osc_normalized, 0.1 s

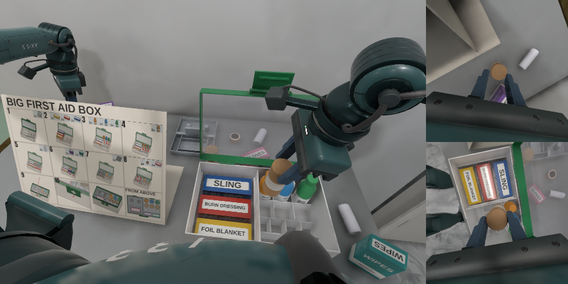R 361 -14 242, 6 27 -96, 96 25 13, 38. L 431 626 148, -22 13 -97, 49 87 1, 32. Base. Head 21 47. Camera 104 28 553, 64 24 -73, 36 -93 0

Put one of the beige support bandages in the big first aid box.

[0.004, -0.006, -0.084, 0.000, 0.000, 0.000, 0.39, 0.007, 0.008, -0.051, 0.000, 0.000, 0.000, -0.02, 0.000, 0.000, 0.000, 0.000, 0.000]
